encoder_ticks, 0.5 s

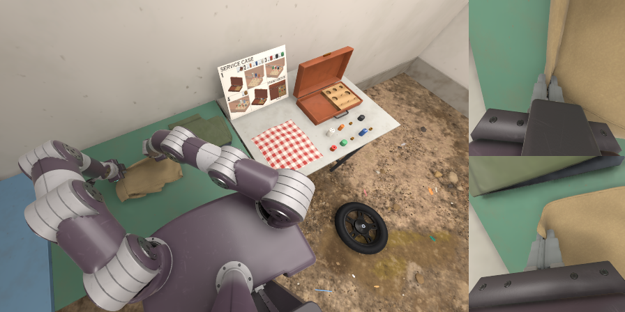R joints -38 94 -11 56 -37 24 -24, 572 139 49, 43 3 -90, -90 -6 -43, 4. L joints 20 65 24 72 -54 -8 -51, 551 345 46, 41 3 -91, -91 -6 -41, 7. Torso joints 818. Base. Camera 3 -23 895, 42 -19 -89, -40 -92 0
1619,3120,1921,2687,1624,2316,1776,4,2281,2790,2316,2873,1431,1952,1464,7,818,0,0,2048

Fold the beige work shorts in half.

1621,3105,1923,2702,1625,2314,1774,50,2281,2790,2318,2871,1433,1951,1462,6,818,0,0,2048
